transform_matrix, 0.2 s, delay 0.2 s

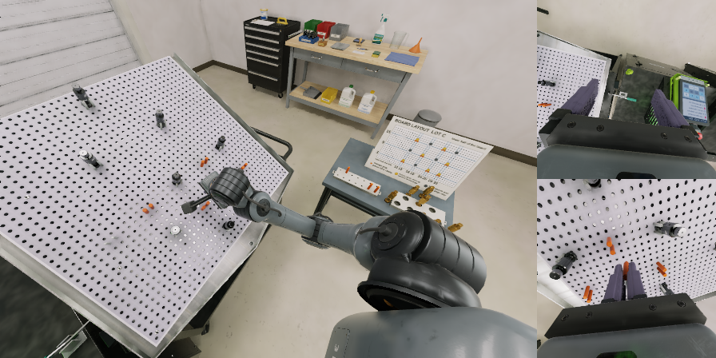R 518 -244 1129, 64 -12 -76, 75 -12 65, 10. L 383 261 1338, 0 0 -100, 0 100 0, 94. Base. Head -60 52. Camera 198 -65 1610, 31 -53 -79, -86 -51 0
right matrix: 0.174 0.750 0.638 0.518 0.985 -0.125 -0.123 -0.244 -0.013 0.649 -0.761 1.129; gripper: 0.010
left matrix: -1.000 0.000 -0.001 0.383 0.000 1.000 0.001 0.261 0.001 0.001 -1.000 1.338; gripper: 0.094
base: 0.000 0.000 0.000
head: -1.040 0.912

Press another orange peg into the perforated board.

right matrix: 0.092 0.805 0.586 0.472 0.995 -0.089 -0.033 -0.150 0.025 0.587 -0.809 1.071; gripper: 0.000
head: -1.038 0.912
